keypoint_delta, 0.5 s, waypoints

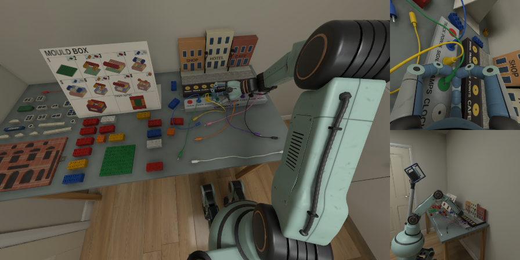R 90 500 494, -85 50 18, 6 -24 97, 5, tips 0 -14 132, 6 6 130, -6 7 130. Base. Camera 552, 0 87 50, 100 0 0

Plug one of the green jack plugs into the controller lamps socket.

R511493502510515503511521493t500508496i494491492m504489493 B500500500
